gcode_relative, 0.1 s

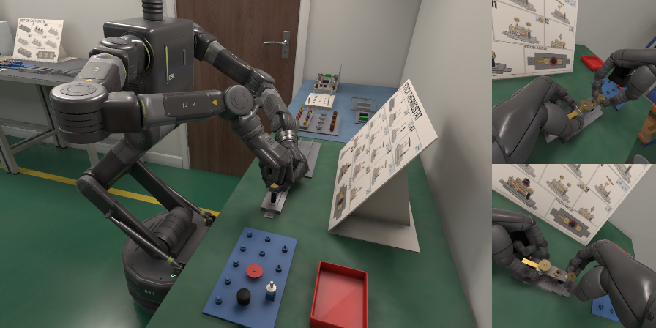R 508 -326 66, 0 1 -100, 99 -15 -1, 12, tips 14 33 124, 24 59 125, 7 61 126, -9 40 62, -21 40 56. L 513 -266 34, -32 -82 -47, -93 36 0, 6, tips 16 -32 125, 16 -61 125, 7 -44 65, -10 -42 57, -21 -41 52. Base. Camera 628 -962 491, -25 83 -50, 95 30 1

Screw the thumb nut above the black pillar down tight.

T1 G91 G1 X0.3 Y0.3 Z0.0 A0.2 B0.0 C-6.2 S0.0
T1 M100 (ring) -1.0 0.0 -1.7
T2 G91 G1 X0.0 Y0.0 Z0.0 A0.0 B0.0 C0.0 S0.0
